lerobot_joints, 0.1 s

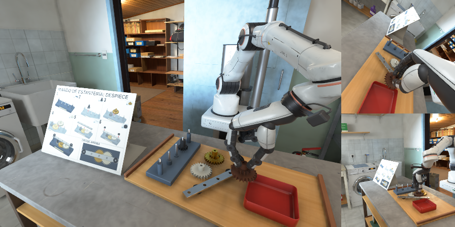R joints -29 40 66 -70 121 88, 640 188 980, -1 0 -100, -15 -99 0, 10, tips 22 50 175, 33 80 177, 9 82 178, -14 61 79, -31 60 72. Torso joints 484. Base. Camera 1104 210 1306, -80 -46 -38, -49 87 -2
{"j1.pos": -29.1, "j2.pos": 40.2, "j3.pos": 66.0, "j4.pos": -70.0, "j5.pos": 121.1, "j6.pos": 88.3, "grip.pos": 7, "thumb_x.pos": 21.6, "thumb_y.pos": 49.6, "thumb_z.pos": 175.4, "index_x.pos": 33.5, "index_y.pos": 80.4, "index_z.pos": 177.5, "middle_x.pos": 8.9, "middle_y.pos": 81.5, "middle_z.pos": 177.9, "ring_x.pos": -14.2, "ring_y.pos": 61.2, "ring_z.pos": 79.3, "little_x.pos": -31.4, "little_y.pos": 59.9, "little_z.pos": 71.8, "t1.pos": 483.7, "forward.pos": 0.0, "left.pos": 0.0, "turn_left.pos": 0.0}

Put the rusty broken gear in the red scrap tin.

{"j1.pos": -32.6, "j2.pos": 43.9, "j3.pos": 60.5, "j4.pos": -70.9, "j5.pos": 122.0, "j6.pos": 86.5, "grip.pos": 0, "thumb_x.pos": 20.4, "thumb_y.pos": 66.8, "thumb_z.pos": 169.5, "index_x.pos": 31.5, "index_y.pos": 71.7, "index_z.pos": 174.5, "middle_x.pos": 8.4, "middle_y.pos": 71.2, "middle_z.pos": 173.2, "ring_x.pos": -14.6, "ring_y.pos": 60.8, "ring_z.pos": 79.4, "little_x.pos": -30.6, "little_y.pos": 59.3, "little_z.pos": 72.1, "t1.pos": 483.8, "forward.pos": 0.1, "left.pos": -0.1, "turn_left.pos": 0.0}
